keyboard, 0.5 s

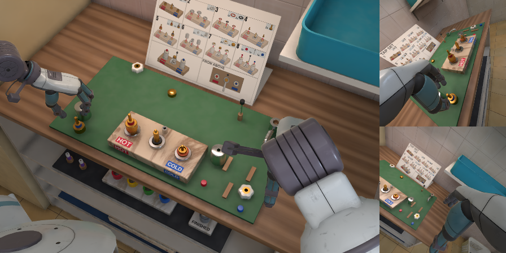R 169 678 403, 0 100 0, 39 0 92, 119, tips 21 -14 152, 30 130 154, 6 130 155. L -362 940 763, 0 100 -1, -95 0 -33, 41, tips 22 -27 153, 34 -89 155, 9 -89 155. Base. Camera 1043, -1 80 60, 100 1 0

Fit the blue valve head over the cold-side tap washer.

L> d1 f15 s2
